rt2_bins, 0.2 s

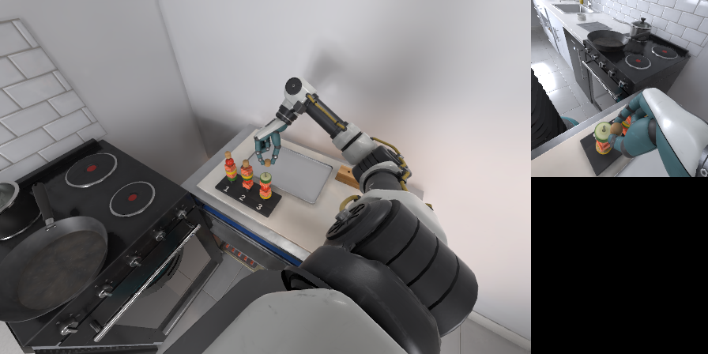R 384 -375 211, -37 31 -88, 64 77 0, 9, tips 15 30 125, 16 61 126, 7 45 63, -10 41 57, -22 41 51. Base. Head -43 50. Camera 48 -58 688, 47 -43 -77, -68 -73 0

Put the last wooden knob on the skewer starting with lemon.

0 130 131 129 128 128 128 255 128 128 128 128 128 128 128 128 128 128 128 128 128 129 127 128 128 128 128 128
